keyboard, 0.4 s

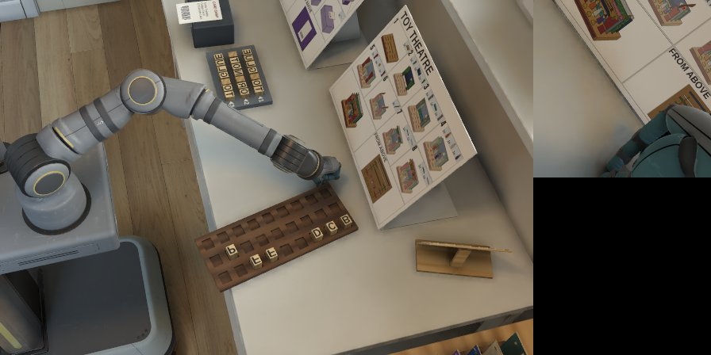R 169 1240 793, -1 100 0, 91 1 41, 0, tips 13 32 105, 14 47 105, 5 37 62. Base. Camera 1255, 3 84 54, 100 -3 0

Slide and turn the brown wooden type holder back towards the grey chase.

> d26 s51 e12
